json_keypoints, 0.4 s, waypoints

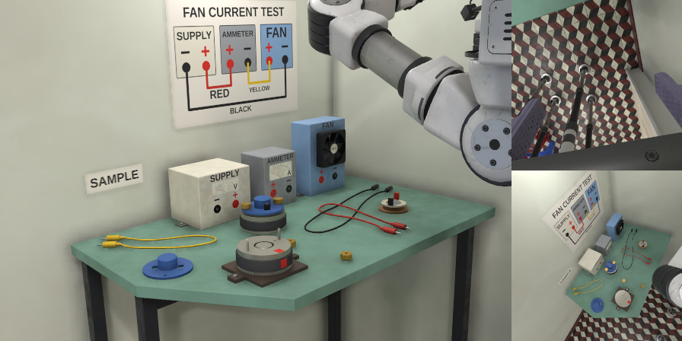R 468 -349 324, 0 0 -100, 0 -100 0, 110. Base. Camera -114 675 435, 77 -58 -24, -61 -79 -3
{"arm": {"points": [467.5, -348.7, 443.5, 467.5, -283.8, 323.5, 467.5, -413.8, 323.5]}, "base": [0.0, 0.0, 0.000]}

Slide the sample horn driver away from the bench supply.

{"base": [10.6, 0.0, 0.000]}
